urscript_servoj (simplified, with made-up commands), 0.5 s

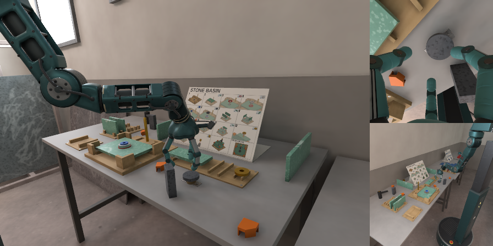R joints 16 16 71 35 -66 117, 507 -62 69, 0 1 -100, -79 -62 0, 71, tips 0 -44 152, 38 22 152, -38 22 153. Torso joints 831. Base. Camera 224 -661 383, 42 87 -26, 89 -45 -7
servoj([0.2816, 0.2779, 1.2473, 0.6170, -1.1544, 2.0479])
rq_move(132)
set_thumb([0.000, -0.044, 0.152])
set_index([0.038, 0.022, 0.152])
set_middle([-0.038, 0.022, 0.153])
set_torso([0.831])
set_base([0.000, 0.000, 0.0000])

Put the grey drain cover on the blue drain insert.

servoj([0.3185, 0.3347, 1.0966, 0.6411, -1.0866, 1.9744])
set_index([0.038, 0.023, 0.152])
set_middle([-0.039, 0.022, 0.153])
set_base([0.000, 0.000, 0.0002])
